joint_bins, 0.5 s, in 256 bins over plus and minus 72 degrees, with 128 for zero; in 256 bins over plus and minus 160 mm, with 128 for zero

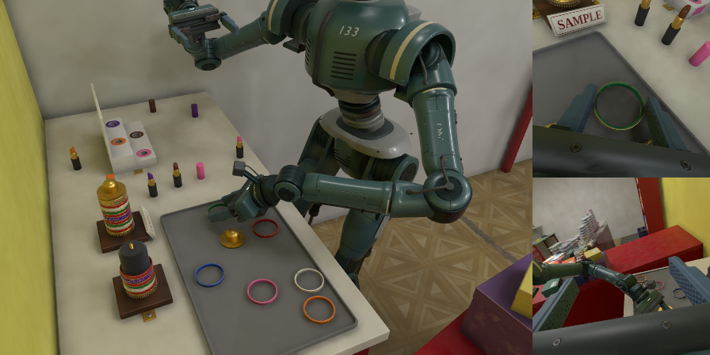R joints 43 47 -15 122 -62 56 -23, 398 -97 382, 15 99 -7, 99 -15 -8, 110. L joints 46 46 -68 106 -114 33 -8, 493 61 35, 42 -70 -58, -86 -52 0, 59. Torso joints 417. Base. Camera 890 762 703, -49 -65 -59, -80 60 0

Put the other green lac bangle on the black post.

128 128 128 128 128 128 128 255 143 124 138 117 131 142 139 130 128 128 128 128
